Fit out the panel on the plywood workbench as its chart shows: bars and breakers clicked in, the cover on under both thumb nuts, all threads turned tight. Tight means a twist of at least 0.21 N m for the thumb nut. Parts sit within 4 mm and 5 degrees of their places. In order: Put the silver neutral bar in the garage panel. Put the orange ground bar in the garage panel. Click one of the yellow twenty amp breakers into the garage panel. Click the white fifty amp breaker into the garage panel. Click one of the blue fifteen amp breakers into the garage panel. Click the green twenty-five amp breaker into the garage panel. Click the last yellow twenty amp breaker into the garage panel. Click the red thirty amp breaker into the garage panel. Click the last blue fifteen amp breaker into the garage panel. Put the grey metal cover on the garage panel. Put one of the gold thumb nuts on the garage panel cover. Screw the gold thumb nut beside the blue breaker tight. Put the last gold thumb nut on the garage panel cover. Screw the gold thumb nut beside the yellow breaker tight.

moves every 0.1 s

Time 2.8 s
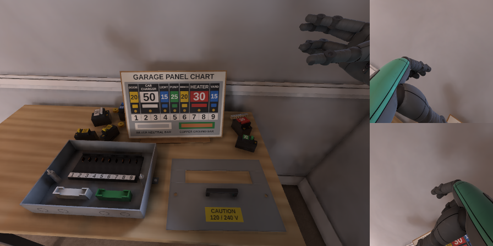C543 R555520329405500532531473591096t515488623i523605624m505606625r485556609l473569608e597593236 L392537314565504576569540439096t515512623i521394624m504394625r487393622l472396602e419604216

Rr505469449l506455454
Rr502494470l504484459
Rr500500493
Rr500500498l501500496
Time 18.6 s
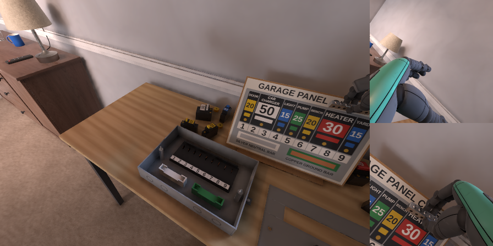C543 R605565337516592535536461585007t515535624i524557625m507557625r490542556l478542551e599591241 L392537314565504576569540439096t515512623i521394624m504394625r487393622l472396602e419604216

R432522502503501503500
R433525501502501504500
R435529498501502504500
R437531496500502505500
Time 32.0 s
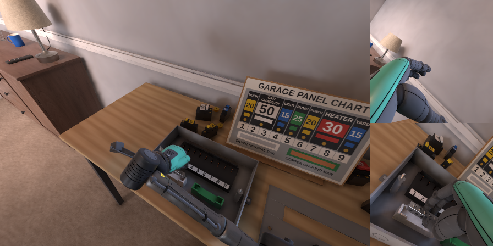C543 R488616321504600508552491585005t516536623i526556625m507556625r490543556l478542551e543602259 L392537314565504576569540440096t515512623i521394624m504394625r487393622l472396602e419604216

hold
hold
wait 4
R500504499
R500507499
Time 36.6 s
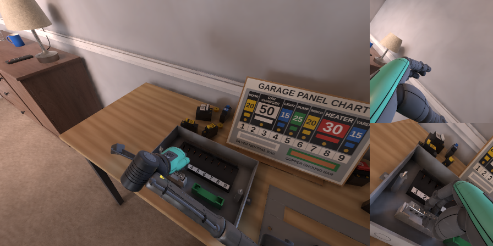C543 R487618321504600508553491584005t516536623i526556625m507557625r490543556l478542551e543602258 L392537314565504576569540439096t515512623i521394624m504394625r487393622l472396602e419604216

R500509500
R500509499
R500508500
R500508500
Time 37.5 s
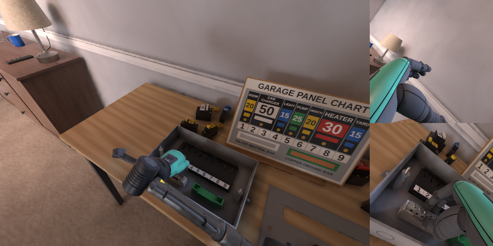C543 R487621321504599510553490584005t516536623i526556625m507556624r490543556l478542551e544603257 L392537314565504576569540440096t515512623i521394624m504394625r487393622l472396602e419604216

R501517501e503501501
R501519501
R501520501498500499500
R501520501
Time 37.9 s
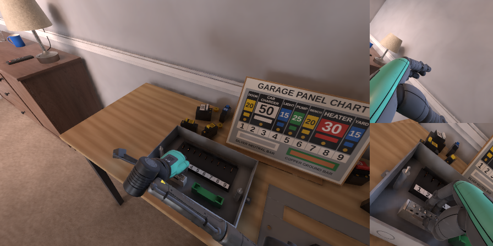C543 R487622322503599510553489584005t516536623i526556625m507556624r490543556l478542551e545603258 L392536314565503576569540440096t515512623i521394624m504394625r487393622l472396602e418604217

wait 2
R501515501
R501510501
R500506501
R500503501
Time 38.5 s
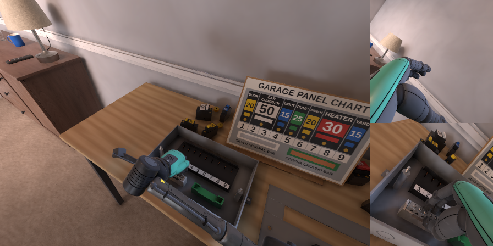C543 R487621321504600509553490584005t516536623i526556625m507557624r490543556l478542551e544603257 L392536314565504576569540440096t515512623i521394624m504394625r487393622l472396602e419604216

R501502501
hold
hold
R500500501
R500499501
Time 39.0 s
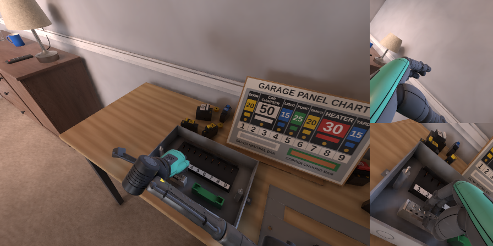C543 R487621321504600508553491584005t516536623i526556625m507557624r490543556l478542551e544603257 L392536314565504576569540440096t515512623i521394624m504394625r487393622l472396602e419604216

R500498501
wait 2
Lm500501500
Li498500500m500515500r500508501l500501501
Li496500500m500547485r500538496l502520507
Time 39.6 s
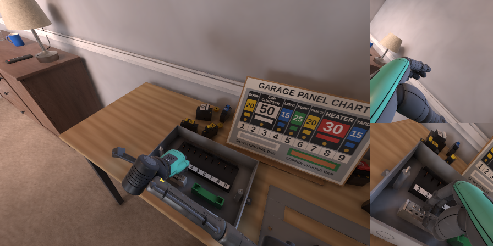C543 R487621320504600508553491584005t516536623i526556625m507557625r490543556l478542551e544603257 L392536314565504576569540439096t515512623i520394624m504405625r487400622l472397603e419604216

Li495500500m501554465r502562471l505552498
Lm502539454r502552451l507561471
Li498500500m502516466r503524452l505539452
Lr501504474l502512465
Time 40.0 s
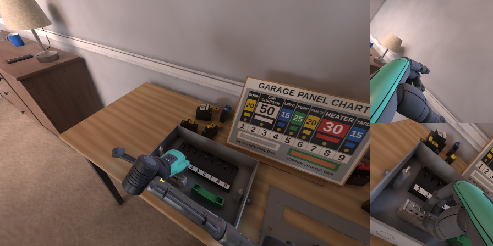C543 R487621320504600508553491584005t516536623i526556625m507557625r490543556l478542551e544603257 L392536314565504576569540439072t515512623i516395624m506456577r490460571l479462569e419604216

Ll500500484
Lr500500498l500499495
R500499501t502522491i496489496m499489495 Lm500500499r500500499
R500500501t500501500i500499500m500499500
R501497501t500499500i500501500m500501500
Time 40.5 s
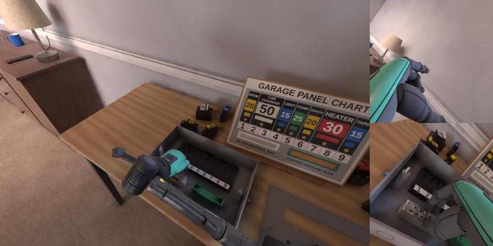C543 R487621321504600508553491584007t516534624i525557626m507557625r490543556l478542551e544602257 L392536314565504576569540440072t515512623i515394624m506456574r490460566l478461560e419604216

R501492500t500499500i501502500m500502500
R506484501502500500500t500500499i500502499m500502499
R516476502506501501500t500499499i500503500m500503500
R532474504511502503500t500496500i500506500m500505500r500499502l500498502
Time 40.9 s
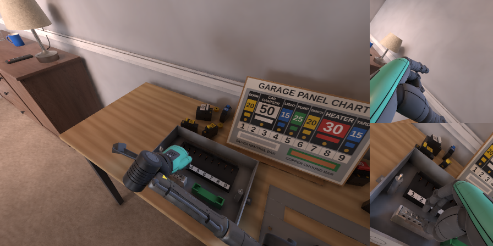C543 R490615321504599512554488584012t516533623i526559625m507560624r490543556l478542551e546602258 L392537314565504576569540439072t515512623i515394624m506456574r490460566l478461560e419604216

R548477506517503505500i499505500r500497504l500499503e548503493
R559481508519503504500t500498501r500498506l500498506e554504481
R564482510517503502500i499501500r500499503e545505467
R566482511512503499500r500500502l500500503e537503468
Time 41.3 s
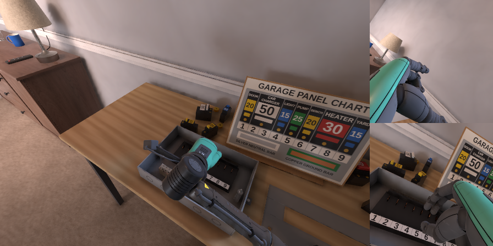C543 R511606326499594534558473577020t516529624i525564625m507564625r490540562l478539557e564604250 L392537314565504576569540439072t515512623i515394624m506456574r490460566l478461560e418604216

R566482512508504496500t499500500i499500500r500500502l501500502e538496481
R565480513505504495500m499501501e539490493
R563477513503504496500r500500502e537487497
R563475513502504496500r500500502l500500501e534486497
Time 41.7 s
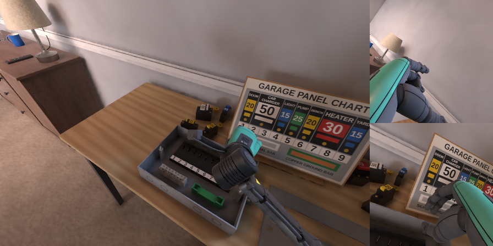C543 R538597331505591542560464571020t515529624i524564625m506564626r490540564l479539559e580601244 L392537314565504576569540439072t515512623i515394624m506456574r490460566l478461560e419604216

R563475512502504497500r500500502e533485496
R563479512503504497500e533484490
R563487512506503497500e533483481
R558494511507503497500e529483476
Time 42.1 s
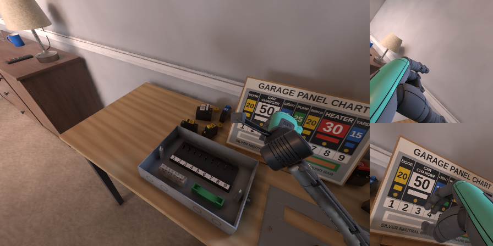C543 R563588336510588545562458567020t515529624i524564625m506565626r490540566l479539560e594595240 L392537314565504576569540439072t515512623i515394624m506456574r490460566l478461560e419604216

R550499509507503498500e522486476
R538500507506502499500e514489482
R525502505504501499500
R514501503503501499500
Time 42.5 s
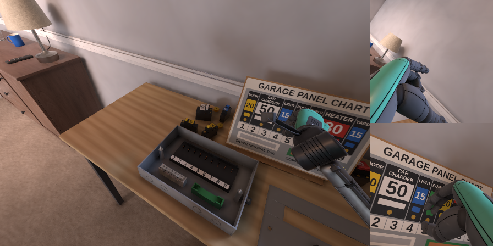C543 R580587340513585552562452562020t515529624i524564625m506565626r490540566l479539560e600590231 L392537314565504576569540439072t515512623i515394624m506456574r490460566l478461560e419604216

hold
hold
hold
L496504499498500500500t500495501i500505501
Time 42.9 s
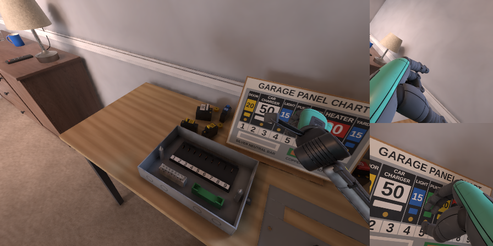C543 R581587340514584553563451561020t515529624i524564625m506565626r490540566l479539560e601590230 L392537314565504576569540439071t515512623i515395624m506456574r490460566l478461560e419604216

L491509498495500500500t500489502i500510502
L483517497490500499500t500488501i500511501
L475524496486499498500t500488500i500513500
L465532495480499498500t500490500i500511500
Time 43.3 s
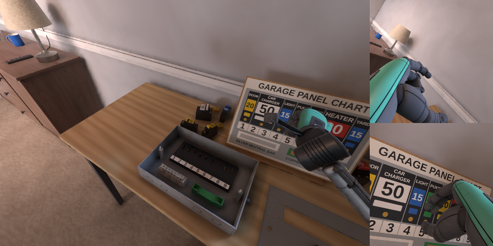C543 R581587340514584553563451561020t515529624i524564625m506565626r490540566l479539560e601590230 L384544313564514575570529435048t515497625i515411625m506456574r490460566l478461560e414602213

L458539494476499498500t500489500i500512500
L454544494474499498500t500488500i500512500
L453547494474498498500t500490500i500512500
L453548494473498498500t500491500i500511500
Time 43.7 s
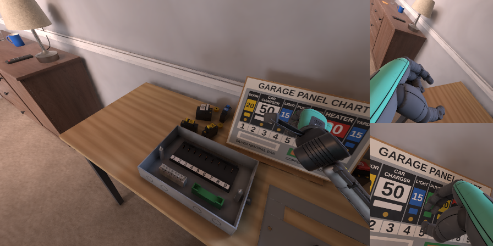C543 R581587340514584553563451561020t515529624i524564625m506565626r490540566l479539560e601590231 L366562310564537567571503430028t515484625i515426626m506456574r490460566l478461560e402594208

L454548494473498498500t500491500i500505500
L456548495474499498500t500499500
L458547495476499498500t501489498i501514497m500500499r500500499l501500498
L464540496479499499500t500498500i500503500m499500500r500499500l501500499
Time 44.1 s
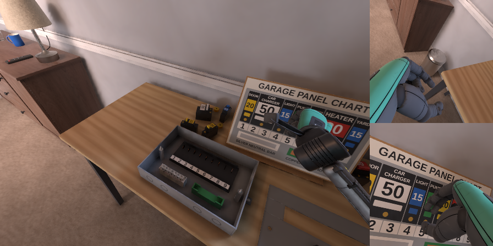C543 R581587340514584553563451561020t515529624i524564625m506565626r490540566l479539560e601590230 L349581307566555552571476434013t516475624i516437624m506456574r490460566l479461559e390584208

L471533497483499500500t500492499i500506499m499500500r500500499
L481523498488499500500t499501500i499495501m500500501r500500501
L488515498493499500500
hold
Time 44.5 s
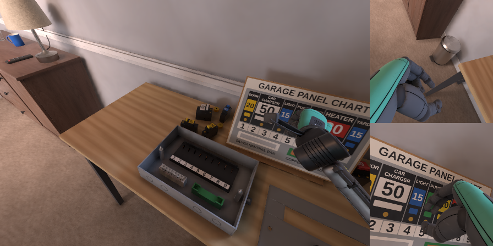C543 R581587340514584553563451561020t515529624i524564625m506565626r490540566l479539560e601590230 L342590306566561543572466439014t515474624i515433625m506456575r490460566l479461559e384577210

L498503500
hold
L500501500
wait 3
L501502500
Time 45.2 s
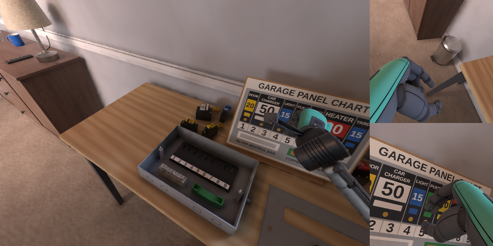C543 R581587340514584553563451561020t515529624i524564625m506565626r490540566l479539560e601590231 L341590306565562544572466439015t515475624i515433625m506456575r490460566l479461559e384577210

hold
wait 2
B500500498
B500501494
B499503487
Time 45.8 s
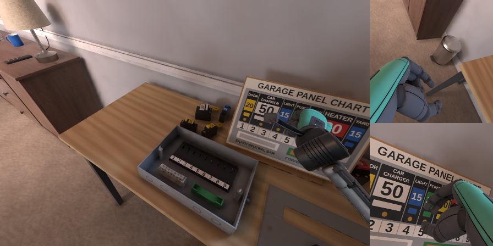C543 R581587340514584553563451561020t515529624i524564625m506565626r490540566l479539560e600590231 L342590306565562544572466439015t515475624i515433625m506456575r490460566l479461559e384577210

B499505479
B498507470
B498509463
B498511456
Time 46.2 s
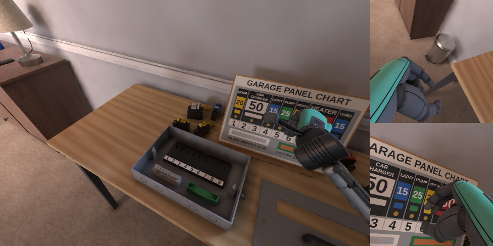C543 R581587340514584553563451561020t515529624i524564625m506565626r490540566l479539560e600590230 L342590306565562544572466439015t515475624i515433625m506456575r490460566l479461559e384577210

B498513450
B498514443
B497515437
B498516431
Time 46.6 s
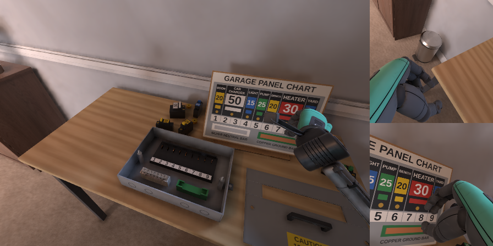C543 R581587340514584553563451561020t515529624i524564625m506565626r490540566l479539560e601590230 L342590306566562544572466439015t515475624i515433625m506456575r490460566l479461559e384577210

B497518426
B497519422
B497520419
B497521415
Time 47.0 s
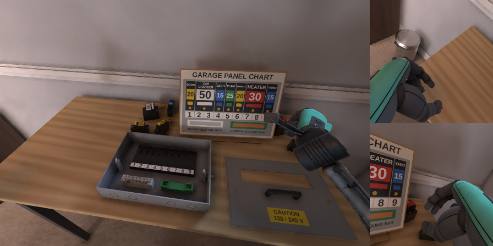C543 R581587340514584553563451561020t515529624i524564625m506565626r490540566l479539560e601590231 L342590306566562544572466439015t515475624i515433625m506456575r490460566l479461559e384577211

B497521412
B497521410
L500501500 B497522409
B497523408
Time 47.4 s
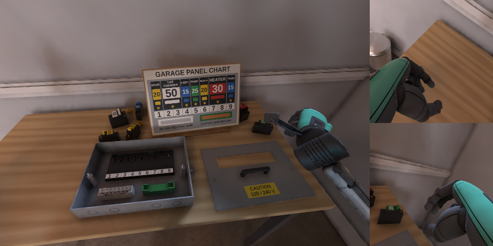C543 R581587340514584553563451561020t515529624i524564625m506565626r490540566l479539560e600590230 L342590306566562544572466439015t515475624i515433625m506456575r490460566l479461559e384577210

B497523408
B497522409
B497521411
B497521413
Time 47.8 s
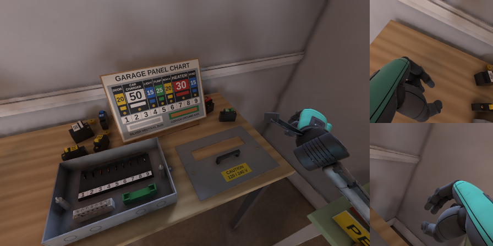C543 R581587340514584553563451561020t515529624i524564625m506565626r490540566l479539560e601590231 L342590306566562544572466439015t515475624i515433625m506456575r490460566l479461559e384577211

B497521415
B497520418
B497519422
B498518427
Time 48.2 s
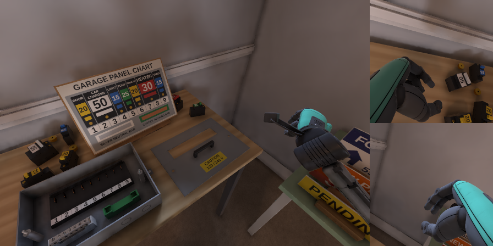C543 R581587340514584553563451561020t515529624i524564625m506565626r490540566l479539560e601590231 L342590306566562544572466439015t515475624i515433625m506456575r490460566l479461559e384577211

B498517431
B498515437
B497513443
B498512450
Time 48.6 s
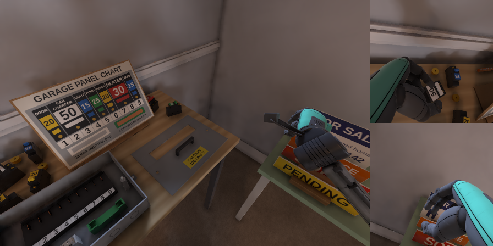C543 R581587340514584553563451561020t515529624i524564625m506565626r490540566l479539560e601590230 L342590306566562543572466439015t515475624i515433625m506456575r490460566l479461559e384577210

B498511456
B498509463
B498507470
B499505478
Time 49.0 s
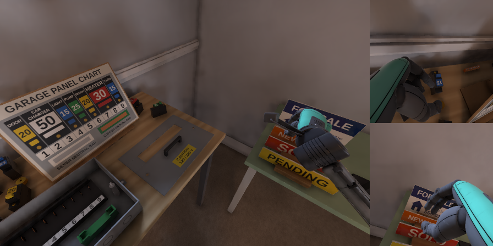C543 R581587340514584553563451561020t515529624i524564625m506565626r490540566l479539560e601590230 L342590306566562544572466439015t515475624i515433625m506456575r490460566l479461559e384577210

B500503486
B500501493
hold
hold
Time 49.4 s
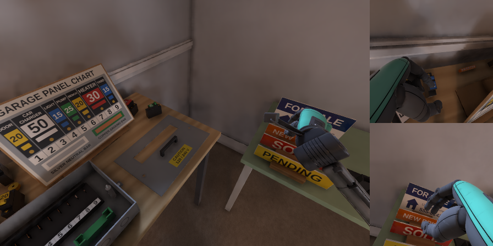C543 R581587340514584553563451561020t515529624i524564625m506565626r490540566l479539560e601590230 L342590306565562544572466439015t515475624i515433625m506456575r490460566l479461559e384577210

hold
hold
hold
L501501505500501500500
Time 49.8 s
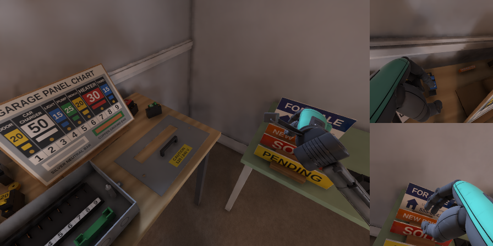C543 R581587340514584553563451561020t515529624i524564625m506565626r490540566l479539560e601590230 L342590306566562544572466439015t515475624i515433625m506456575r490460566l479461559e384577210

L502500510
L503499513500502500500
L503499513499502500500
L502500508
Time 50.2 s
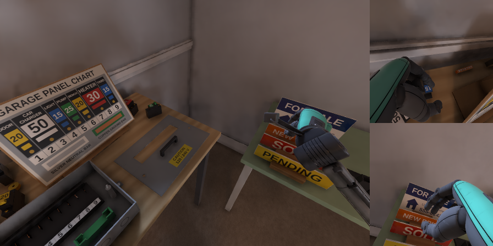C543 R581587340514584553563451561020t515529624i524564625m506565626r490540566l479539560e601590230 L343590310567562542570466438015t515475624i515433625m506456575r490460566l479461559e382576213

hold
hold
L500501505501500500500
L499503512
L499504524502500500500
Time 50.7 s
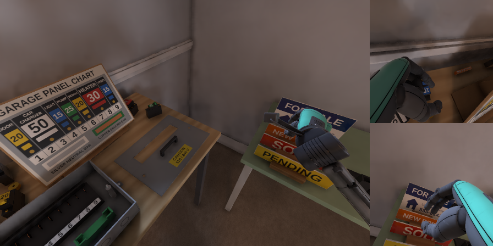C543 R581587340514584553563451561020t515529624i524564625m506565626r490540566l479539560e601590231 L343590313567562542570466437015t515475624i515433625m506456575r490460566l479461559e381575215

L499506533502499499500
L504510539502498497500
L509516538502495495500
L516521535501493494500
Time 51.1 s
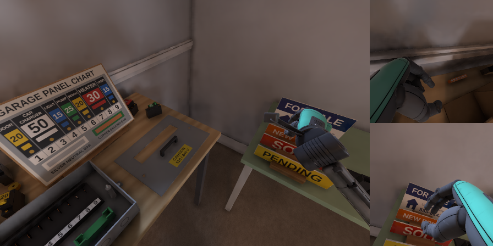C543 R581587340514584553563451561020t515529624i524564625m506565626r490540566l479539560e601590230 L344593327568558545570465438015t515475624i515433625m506456575r490460566l479461559e380574224

L520524531501491493500
L521525527501491493500i500499500
L519525524501492494500
L516524523501493495500
